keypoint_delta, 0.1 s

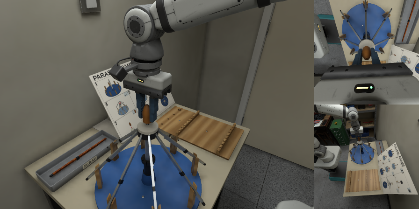R -23 281 429, 0 100 1, -85 0 53, 25. Base. Camera 537, 0 50 86, 100 -1 0

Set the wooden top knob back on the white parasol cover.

R500507500489500507511500493 B500500500
